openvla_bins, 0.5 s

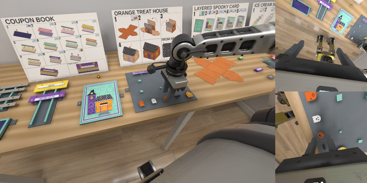R 131 10 475, 0 67 75, -24 -72 65, 34. L -306 -126 49, 0 67 75, 89 -34 30, 110. Base. Head -27 48. Camera 406, 0 -67 -75

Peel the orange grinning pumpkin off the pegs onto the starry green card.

128 139 141 128 128 128 79 128 128 128 128 128 128 255 128 128 128 128 128
